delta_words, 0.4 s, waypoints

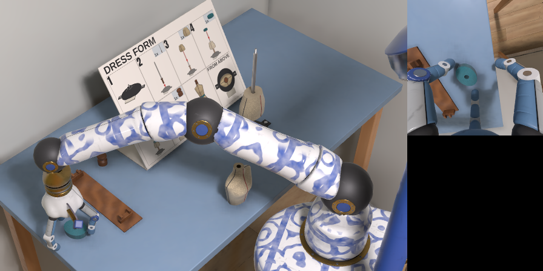R -313 1250 962, 1 100 -1, -100 1 -3, 83, tips 0 -50 146, 43 25 147, -43 25 147. Base. Camera 1288, 0 70 72, 100 0 0

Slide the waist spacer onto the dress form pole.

R left 2 down 9 away 6 cw 1 open 1t500500500i500499500m500500500 B500500500
